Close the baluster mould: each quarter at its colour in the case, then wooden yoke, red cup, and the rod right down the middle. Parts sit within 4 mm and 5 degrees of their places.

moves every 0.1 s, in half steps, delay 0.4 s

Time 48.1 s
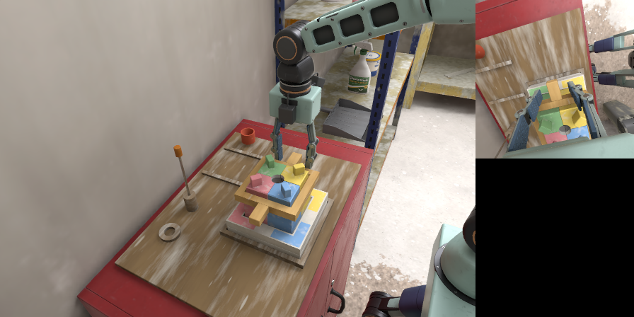C539 R527631410499600500587500451069e591532359

R504500505500502500500
R512506512500504500500
R524512531500512500500
R536512554498522501500
R534514575497536503500
R521516589499548503500
R494516594499558503500
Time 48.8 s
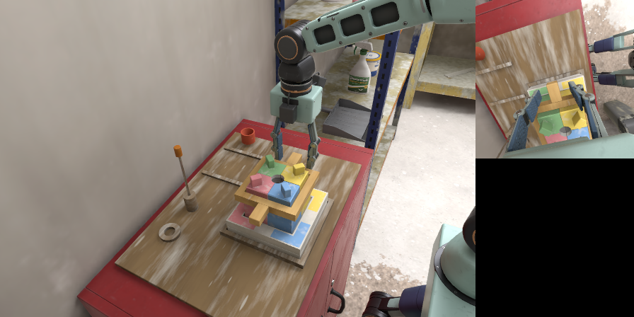C539 R528632411499600500587500450068e591532359

R467516590497564503500
R450518582499566503500
R438518574500566504500
R430514571502566506500
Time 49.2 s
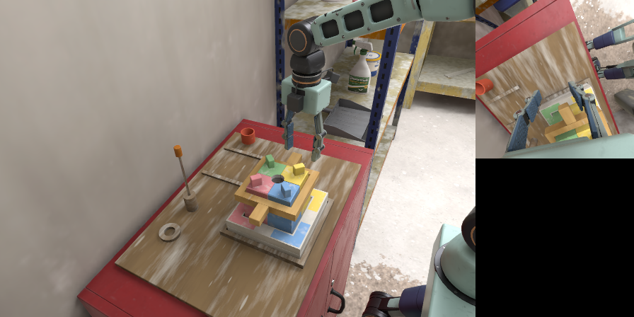C539 R534635426498600498571501430068e589534366

R427514573502568506500
R430516569502566506500
R431516569502564506500
R436514564502558506500
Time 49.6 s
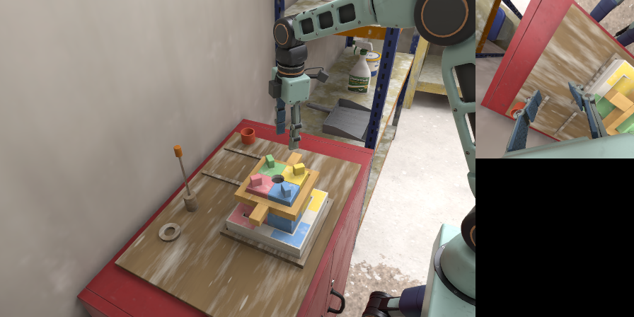C539 R524638445494600498529500404068e578542379

R446514551502548506500
R459510537503536503500
R475508522503522503500
R486504513503512501500
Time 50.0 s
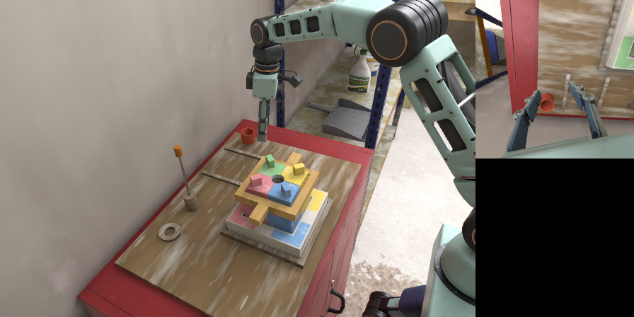C539 R509641460491600502479500402068e565554389

hold
R498500501501500502500
R500500500501500502500
R500500500
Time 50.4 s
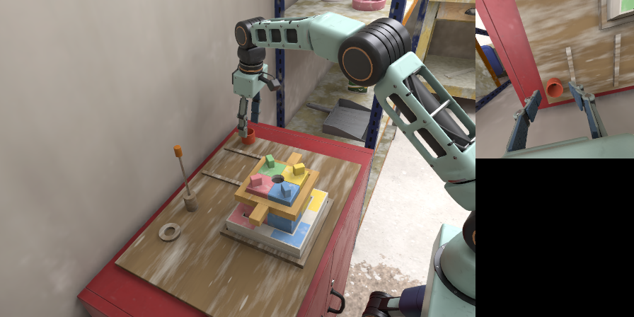C539 R500644469490599506452500412068e558563395

R497512499
R498530501501500502500
R498540501
R498534501
